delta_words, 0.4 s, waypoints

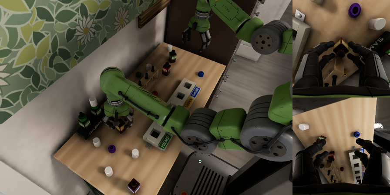R 255 605 830, 0 100 0, 72 -1 -69, 76, tips 18 -46 147, 18 46 146, -18 46 146, -18 -46 146. L -96 704 428, 0 100 0, -100 0 -4, 33, tips 19 25 146, 18 -25 147, -18 -25 146, -18 25 146. Base. Camera 763, 1 78 62, 100 -2 0

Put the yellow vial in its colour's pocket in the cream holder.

R right 0 open 1t500500500i500500500m500500500r500500500 L down 6 tipaway 0 close 6t500495500i500506500m500505500r500495500 B500500500
